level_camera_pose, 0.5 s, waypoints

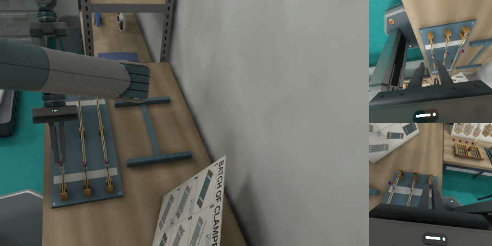R -280 821 639, 19 71 -68, -96 0 -28, 9. L -410 765 1039, 18 76 -62, 96 0 28, 40. Base. Camera 917, 9 69 72, 99 -14 0
R430705410519571432404500472009 L398691510518576438596500528040 B500500500

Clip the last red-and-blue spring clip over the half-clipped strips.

R430710410519571432404500472007 B499500500
